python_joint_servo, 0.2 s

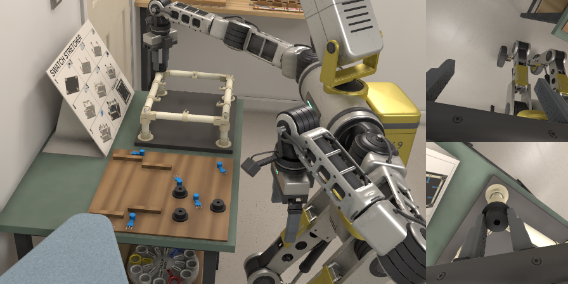R joints 86 60 -67 30 -108 98 22, 450 -634 123, 0 0 -100, -79 -61 0, 29. L joints 100 85 -65 139 119 -111 60, 239 295 223, 0 0 -100, 0 -100 0, 110. Torso joints 348. Base. Camera 508 1121 920, -12 -84 -53, -99 11 5
right.servo_j([1.502, 1.044, -1.174, 0.532, -1.885, 1.713, 0.378])
right.gripper.move(0.029)
left.servo_j([1.749, 1.480, -1.132, 2.432, 2.074, -1.943, 1.054])
left.gripper.move(0.110)
torso.move(0.348)
base.move(0.000, 0.000, 0.000)

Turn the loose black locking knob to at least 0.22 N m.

right.servo_j([1.498, 1.039, -1.154, 0.523, -1.899, 1.717, 0.895])
right.gripper.move(0.000)
